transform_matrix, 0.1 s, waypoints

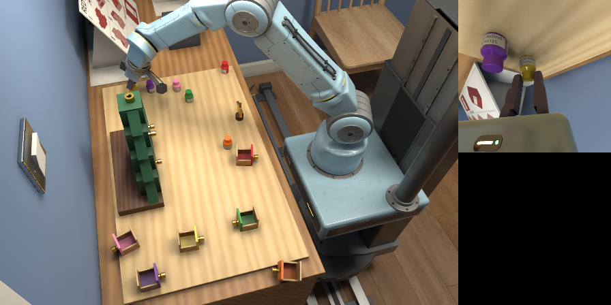R 608 -315 853, 35 -24 -90, 56 83 0, 18. Camera 552 618 1678, -16 -59 -79, -97 25 0
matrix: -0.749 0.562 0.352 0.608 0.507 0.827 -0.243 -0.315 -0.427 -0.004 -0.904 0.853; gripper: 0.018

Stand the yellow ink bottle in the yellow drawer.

matrix: -0.748 0.562 0.352 0.606 0.507 0.827 -0.243 -0.312 -0.428 -0.004 -0.904 0.866; gripper: 0.014
